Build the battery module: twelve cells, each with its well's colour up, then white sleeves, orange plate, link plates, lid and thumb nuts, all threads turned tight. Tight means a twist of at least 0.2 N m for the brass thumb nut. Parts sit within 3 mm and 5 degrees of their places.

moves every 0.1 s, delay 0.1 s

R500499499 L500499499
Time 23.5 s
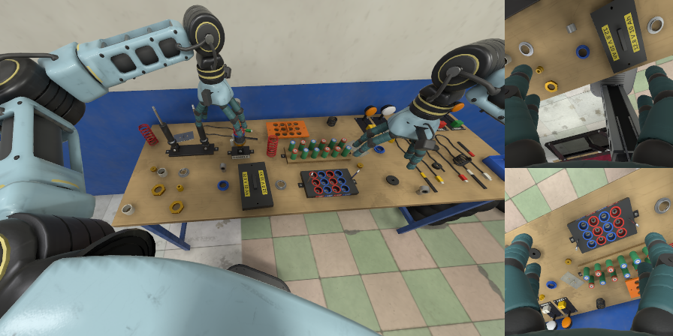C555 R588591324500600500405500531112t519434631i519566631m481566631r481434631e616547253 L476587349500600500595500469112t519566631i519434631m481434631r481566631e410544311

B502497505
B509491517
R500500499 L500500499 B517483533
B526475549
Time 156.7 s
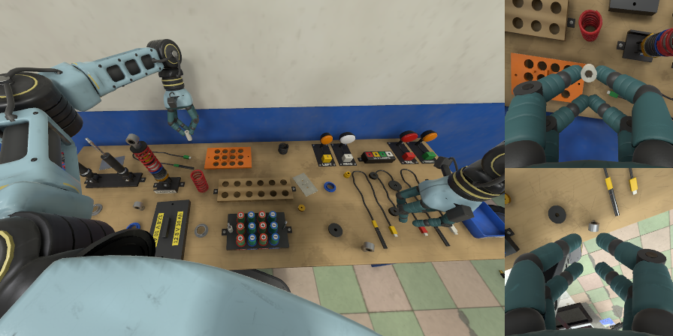C555 R598606288500600500595500467014t518485631i519515631m481515631r481486631e627555217 L442606363506595470402500482009t518513631i519487631m481494630r481505630e407548310

L510493491501505500500
L520488483503511499500
L535487471504519498500
L547491461505525498500
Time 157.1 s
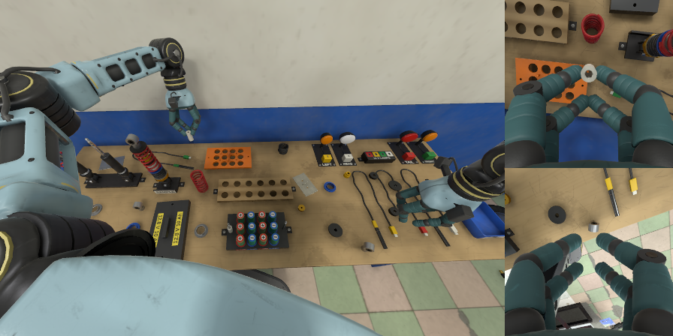C555 R598606288500600500595500467014t518485631i519515631m481515631r481486631e627555217 L447603360504596471400501490009t518513631i519487631m481494630r481505630e406547309

L556496455505530498500
L560499452505532498500
L561502451504533499500
L561504450504534499500e522494513
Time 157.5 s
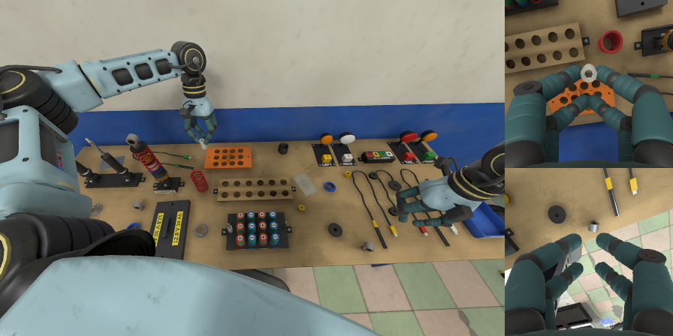C555 R598606288500600500595500467014t518485631i519515631m481515631r481486631e627555217 L464603347496597477403502522009t518513631i519487631m481494630r481505630e407546310

L561506450503534499500e529493516
L561508450502534500500
L561510450502534500500
L561513450501534501500
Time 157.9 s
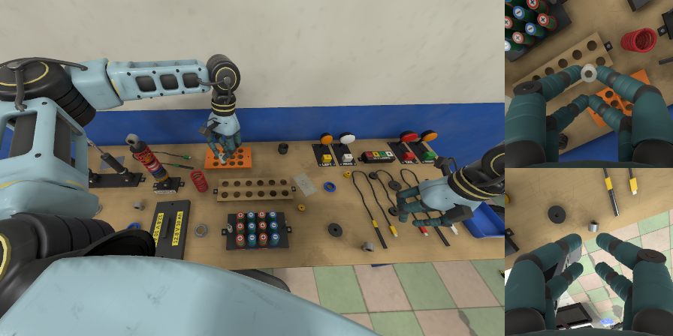C555 R598606288500600500595500467014t518485631i519515631m481515631r481486631e627555217 L483605332488598483416500555009t518513631i519487631m481494630r481505630e417544315

L561515450501533501500
L560517451500533502500
L560519451499533502500
L560519451498533503500
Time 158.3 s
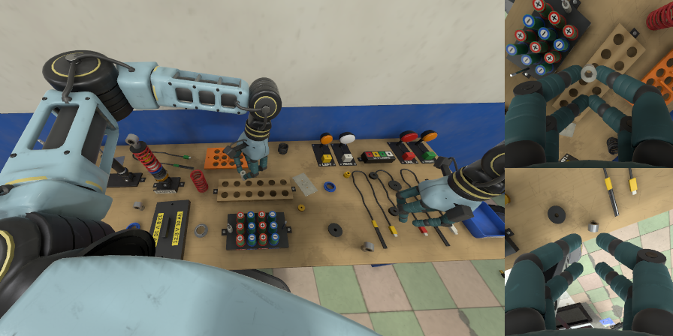C555 R598606288500600500595500467014t518485631i519515631m481515631r481486631e626555217 L498609320482598488437498577009t518513631i519487631m481494630r481505630e430544320

L560520451498533503500
L559520451498533503500
L559522451497532503500
L556524453497531504500
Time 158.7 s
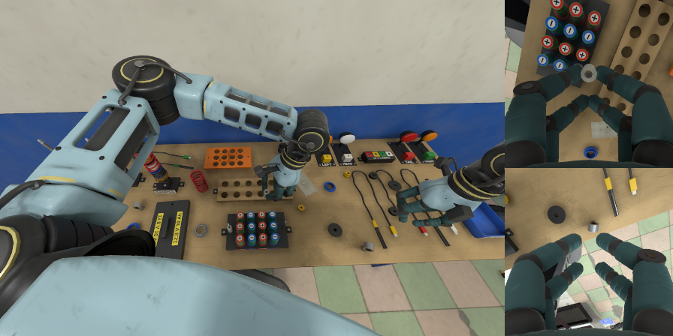C555 R598606288500600500595500467014t518485631i519515631m481515631r481486631e626555217 L519616304473596494471498596009t518513631i519487631m481494630r481505630e459548321

L546532461497525503500
L534538470498519502500
L520537482
L510531490499506500500
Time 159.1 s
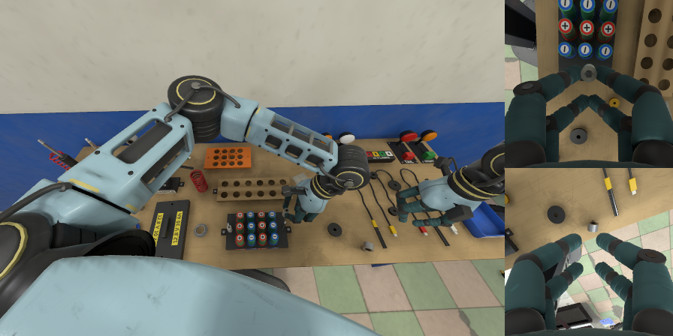C555 R597606288500600500595500467014t518485631i519515631m481515631r481486631e626555217 L531626295469595498493500600009t518513631i519487631m481494630r481505630e476554315

L503521496
hold
hold
hold
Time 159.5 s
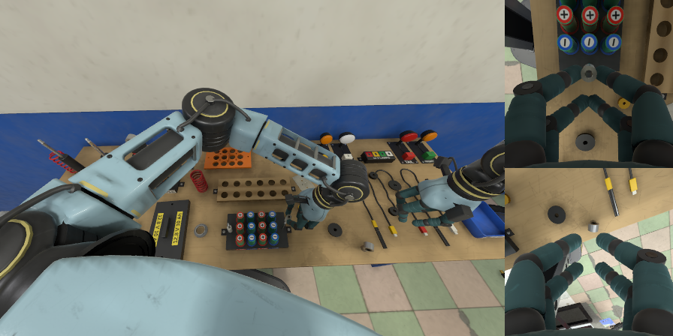C555 R598606288500600500595500467014t518485631i519515631m481515631r481486631e626555217 L532631294469595498496500600009t518513631i519487631m481494630r481505630e478557314

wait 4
L498499500
hold
hold
L498500500
hold
hold
L498500499
L497501499
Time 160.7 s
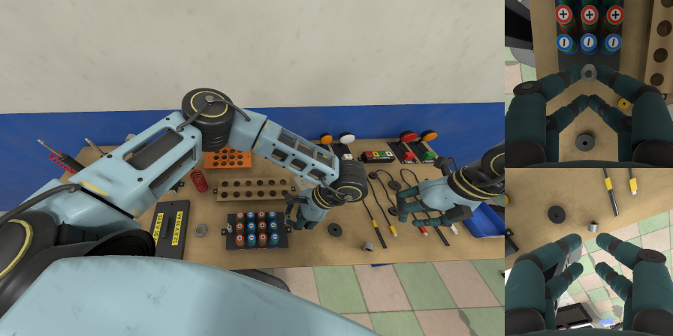C555 R598606288500600500595500467014t518485631i519515631m481515631r481486631e626555217 L532631294469595498496500600009t518513631i519487631m481494630r481505630e478557314

L497502499
L497504499
L498505499
L499506499
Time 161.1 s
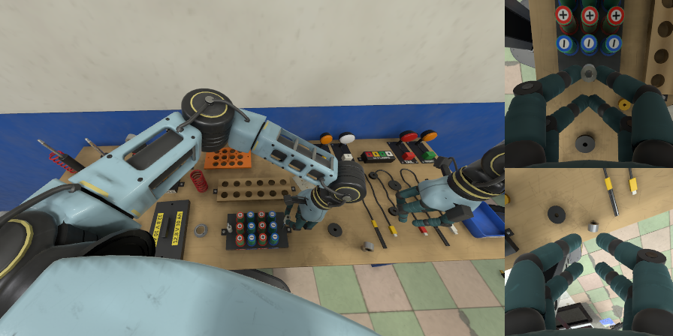C555 R598606288500600500595500467014t518485631i519515631m481515631r481486631e626555217 L531632294469595498496500600009t518513631i519487631m481494630r481505630e478558314

L499506499
L499506499
L499506499
L499506499
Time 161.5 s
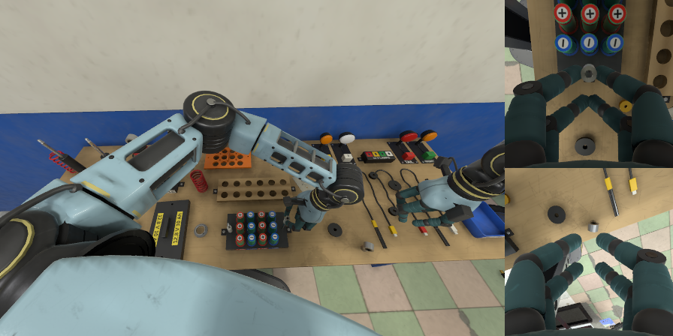C555 R598606288500600500595500467014t518485631i519515631m481515631r481486631e626555217 L531634294469595498496500600009t518513631i519487631m481494630r481505630e478559314

L499505499
hold
hold
hold
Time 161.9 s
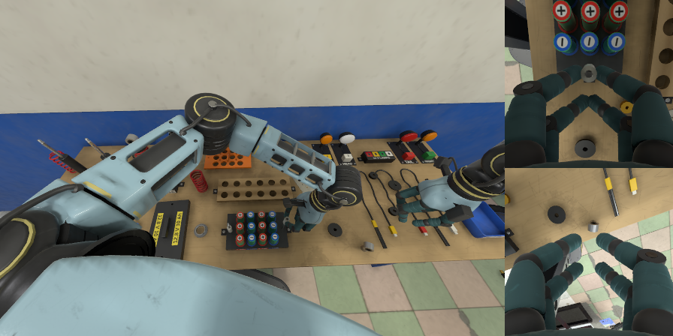C555 R598606288500600500595500467014t518485631i519515631m481515631r481486631e626555217 L532636294469595498496500600009t518513631i519487631m481494630r481505630e478560314

hold
L498514500
L498529500
L498541499
L499543499
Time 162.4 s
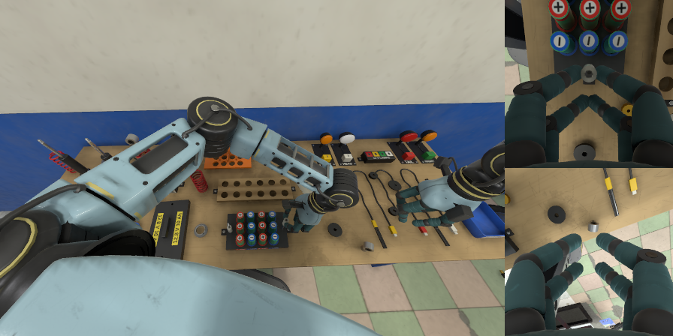C555 R598606288500600500595500467014t518485631i519515631m481515631r481486631e626555217 L531641294469595498496500600009t518513631i519487631m481494630r481505630e479561314

L499537499
L499528499
L499517499
hold
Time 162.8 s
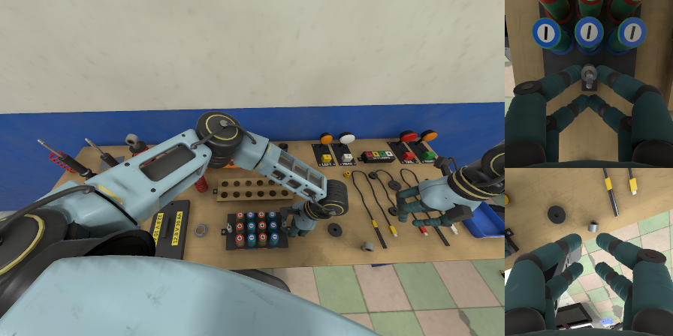C555 R598606288500600500595500467014t518485631i519515631m481515631r481486631e626555217 L531652294469595498496500600009t518513631i519487631m481494630r481505630e481568311

hold
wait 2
L499500499t500493497i500510496m500509495r500491495
L499501499t500498499i500503499m500503499r500497499
L499500499t500501500i500499500m500499500r500501500
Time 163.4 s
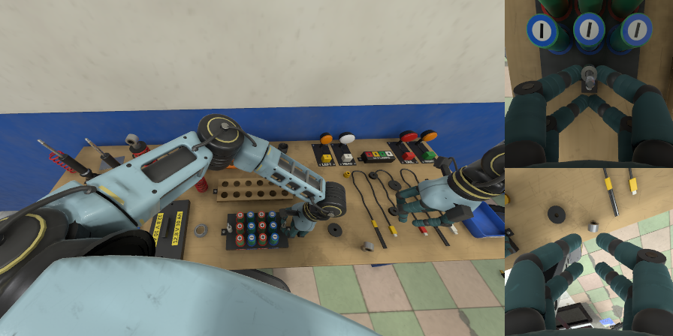C555 R598606288500600500595500467014t518485631i519515631m481515631r481486631e626555217 L532653294469595498496500600010t518513631i519487631m481494630r481506630e481569311

Lt500503500i500497500m500497500r500503500
L498497499t500505500i500495500m500495500r500505500
L498493500t500509500i500490500m500487500r500513500
L498482500t500507500i500494500
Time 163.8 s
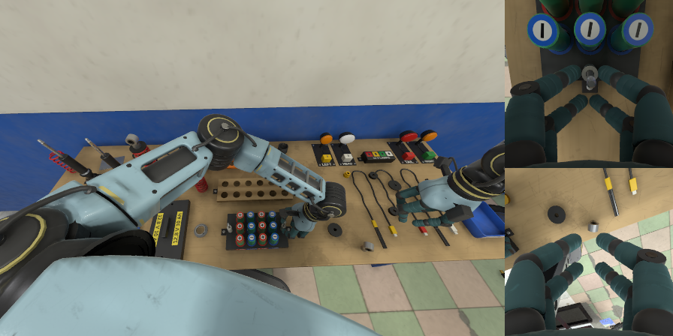C555 R598606288500600500595500467014t518485631i519515631m481515631r481486631e626555217 L531653294469595498496500600021t518519631i519482631m481488630r481511630e481569311

L499470500t500502500r500510500
L499457499
L499448499t500499500m500498500
L498438500
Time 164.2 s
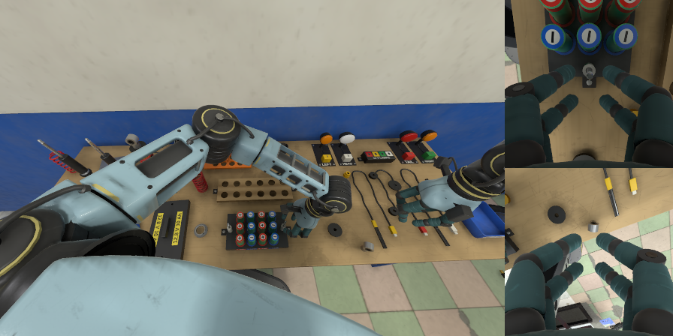C555 R598606288500600500595500467014t518485631i519515631m481515631r481486631e626555217 L531642294469595499496500600027t518521631i519478631m481480631r481521631e479563313

L496434503499502500500
L486441516497509498500
L475455532495517497500
L463472546493525495500
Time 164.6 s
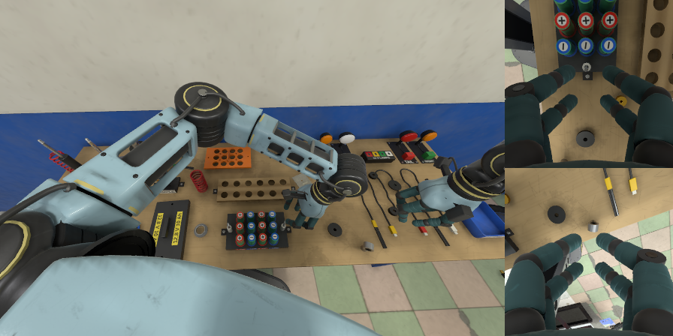C555 R597606288500600500595500467014t518485631i519515631m481515631r481486631e626555217 L529624298471596499502502600027t518521631i519478631m481479631r481521631e472553317

L457485555492529494500
L454494559492531494500
L453498560493532494500
L453499561494533494500e441495505
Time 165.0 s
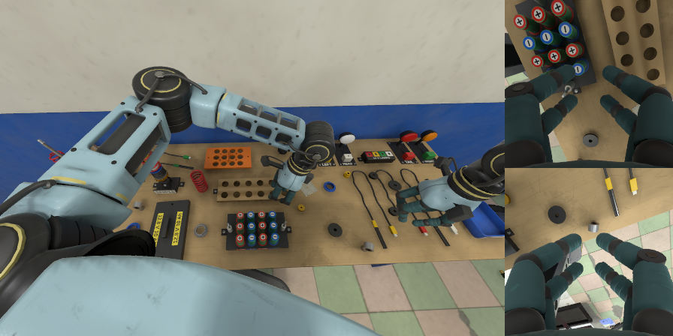C555 R598606288500600500595500467014t518485631i519515631m481515631r481486631e626555217 L516621315477597498533509594027t518521631i519478631m481479631r481521631e454551322

L452499561494534493500
L452499561495534493500
L452499561495534493500
L452499561496534494500
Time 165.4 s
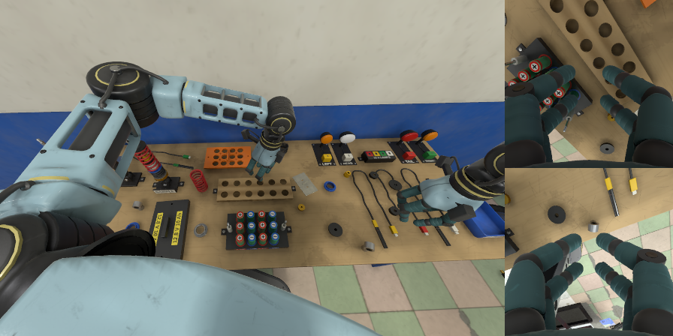C555 R598605288500600500595500467014t518485631i519515631m481515631r481486631e626554217 L502620334485599499564511576027t518521631i519478631m481479631r481521631e437550322

L452500561497534494500
L452500561497534494500
L453500561498534493500
L452500561498534493500
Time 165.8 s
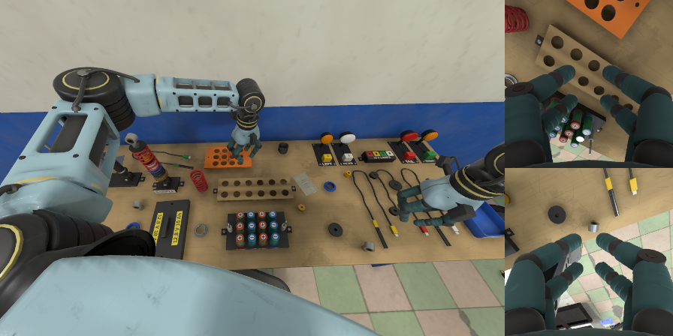C555 R598605288500600500595500467014t518485631i519515631m481515631r481486631e626554217 L488620352491600499587508548027t518521631i519478631m481479631r481521631e425551319

L453501560499534493500
L455510558500532494500e493507498
L460523552501529495500
L471542537501521496500
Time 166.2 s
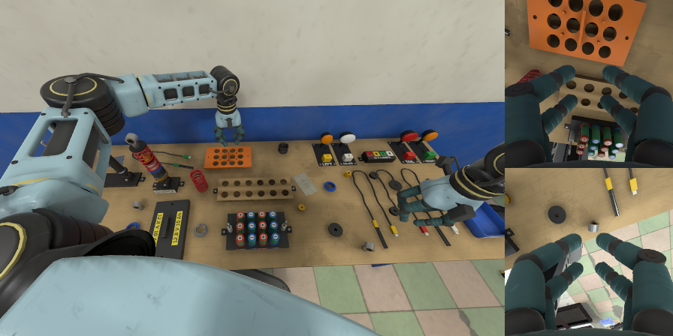C555 R598606288500600500595500467014t518485631i519515631m481515631r481486631e627554217 L475623370498600499599502516027t518521631i519478631m481479631r481521631e422554318

L482556522501513498500
L492562509501507499500
L497560503
L500549499
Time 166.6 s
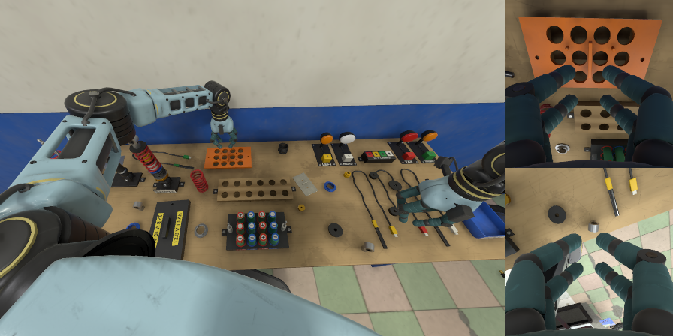C555 R598606288500600500595500467014t518485631i519515631m481515631r481486631e626554216 L470640376500600499600500505027t518521631i519478631m481479631r481521631e425562319

L501537498
L501523498
hold
hold
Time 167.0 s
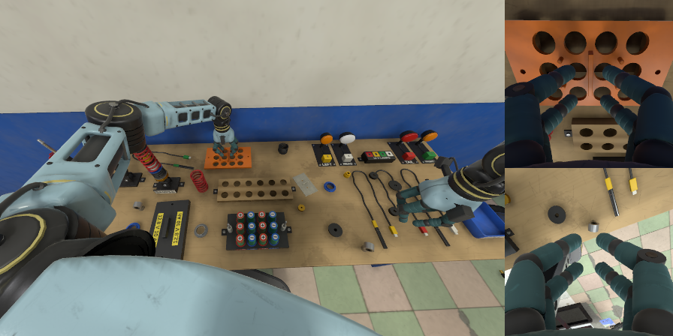C555 R598606288500600500595500467014t518485631i519515631m481515631r481486631e626554217 L470650376500600499600500504027t518521631i519478631m481479631r481521631e427566319

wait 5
L500499498
hold
hold
hold
L500503500t500496500i500505500m500504500r500496500
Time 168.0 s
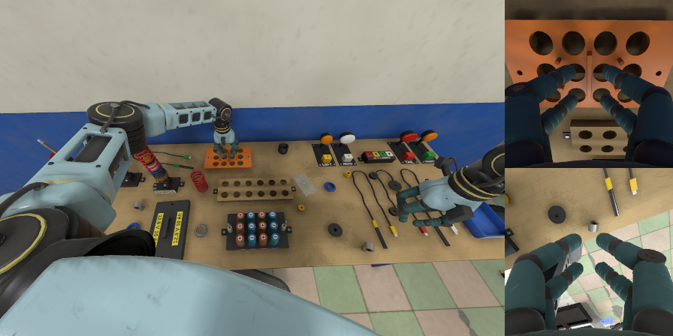C555 R598606288500600500595500467014t518485631i519515631m481515631r481486631e626554217 L471650376500600500600500504027t518521631i519478631m481479631r481521631e427566319

L500507501501499500500
L500514500t500496500
L500518500t500496500i500505500m500504500r500496500
L500516499t500496500i500505500
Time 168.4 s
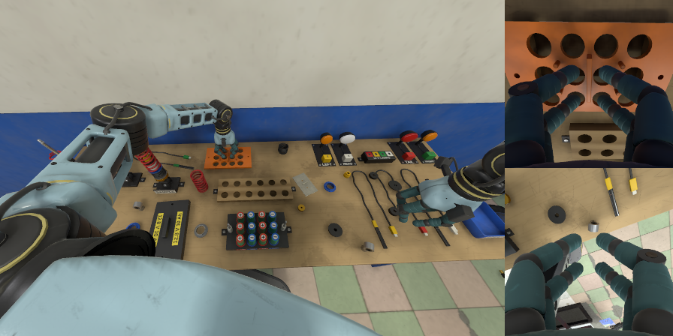C555 R598606288500600500595500467014t518485631i519515631m481515631r481486631e626554217 L471653376500600500600500505017t518517631i519483631m481483631r481517631e429568319

L500511499t500496500i500505500m500504500r500496500
Lt500496500i500505500m500504500r500496500
Lt500496500i500505500
Lt500496500i500505500m500504500r500496500
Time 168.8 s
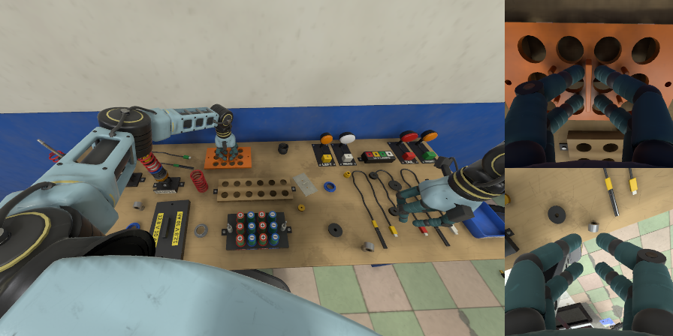C555 R598606288500600500595500467014t518485631i519515631m481515631r481486631e626554217 L471656376500600500600500505006t518512631i519489631m481487631r481513630e430570319

L499499499t500496500i500505500
Lt500496500i500499500m500504501r500496501
Lt500501500i500499500m500504501r500496501
Lm500499500r500496500
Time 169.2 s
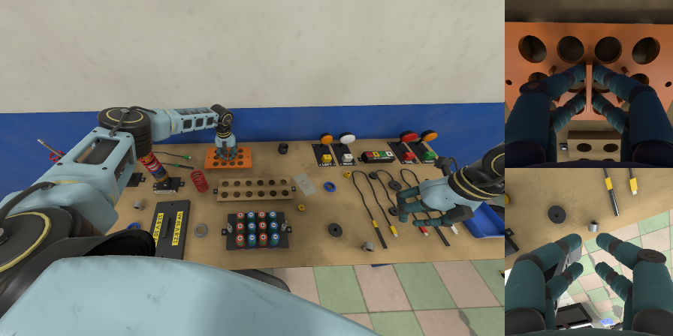C555 R598606288500600500595500467014t518485631i519515631m481515631r481486631e626555217 L471656376500600500600500505005t518510631i519489632m481490632r481510632e430570319

L499497499t500494498i500511496m500508497r500493497
L499485499t500484493i500524488m500521488r500480488
L500470498t500477487i500534477m500533478r500469478
L502451494t500476486i500535475m500534476r500467476
L504439487t500477486
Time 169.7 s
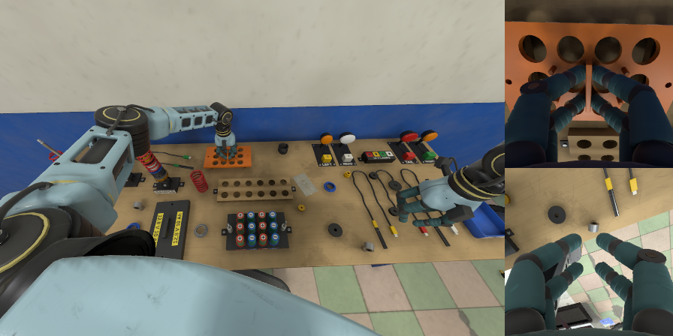C555 R598606288500600500595500467014t518485631i519515631m481515631r481486631e626554216 L471651376500600500600500505000t518508630i519492631m481492631r481507630e427566319

L509437475
L514442461e474470493
L519456447e478476493
L523471437
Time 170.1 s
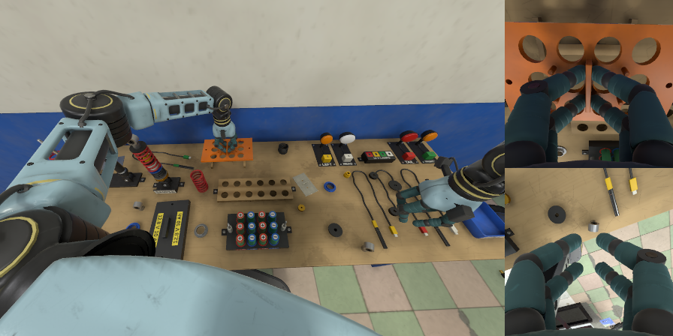C555 R598606288500600500595500467014t518485631i519515631m481515631r481486631e627555217 L474633369500600501600500505000t518507630i519492631m481492631r481507630e419557317

L525484430
L526492427
L526496426
L527499425
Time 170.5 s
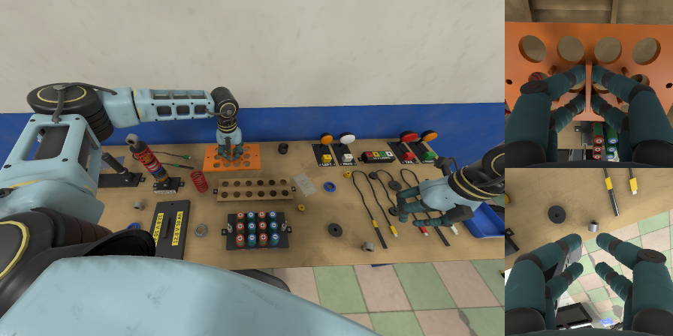C555 R598606288500600500595500467014t518485631i519515631m481515631r481486631e626555217 L482628349500600501600500505000t518507630i519492631m481492631r481507630e415555315

L527499425
L527500425498501499500e513500507
L527499425e519499508
L527500425i500535475r500469478
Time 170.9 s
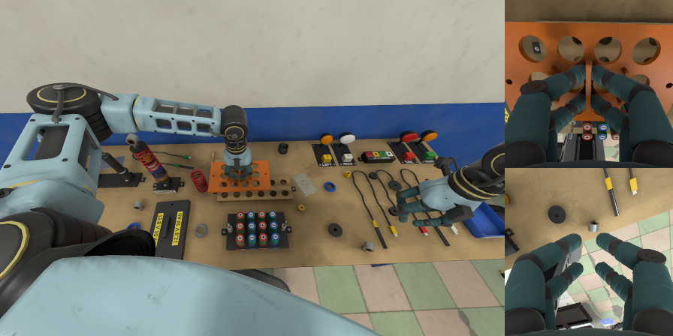C555 R598606288500600500595500467014t518485631i519515631m481515631r481486631e626554217 L490628327500600501600500505000t518507630i519492631m481492631r481507630e417555316

L527500425
L526501427499500500500
L524504433
L520509443
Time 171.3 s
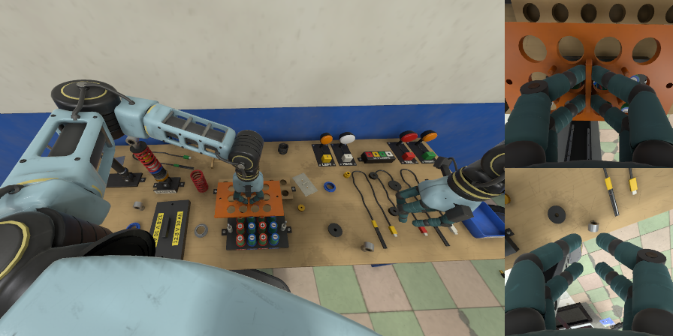C555 R598606288500600500595500467014t518485631i519515631m481515631r481486631e626555217 L499628305500600501600500504000t518507630i519492631m481492631r481507630e427556320

L514515460
L507518476
L502514488
L500508495
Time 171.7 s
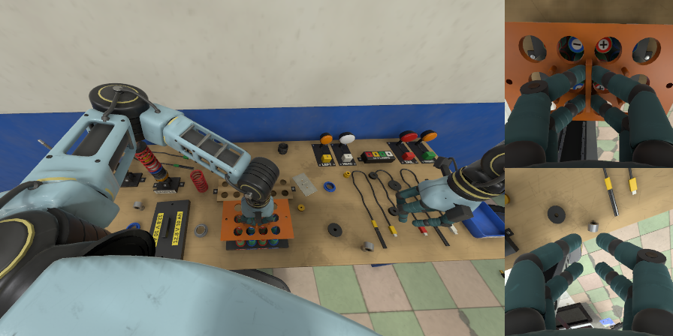C555 R598606288500600500595500467014t518485631i519515631m481515631r481486631e626555217 L503633293500600500600500504000t518507630i519492631m481492631r481507630e435560322

hold
hold
hold
hold
L499501500500500501500
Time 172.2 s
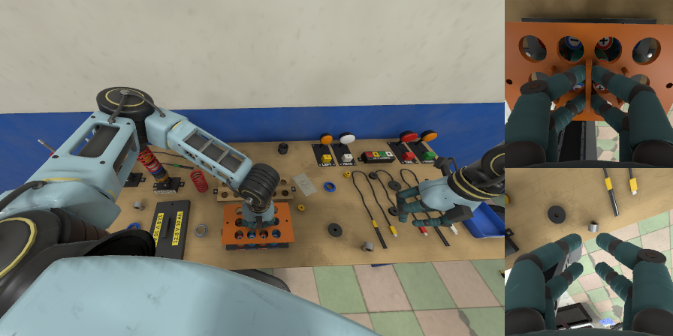C555 R598606288500600500595500467014t518485631i519515631m481515631r481486631e626555217 L504634292500600500600500504000t518507630i519492631m481492631r481507630e435560322

L500502501501500502500
L500504501
L500505501501500502500
L499506500
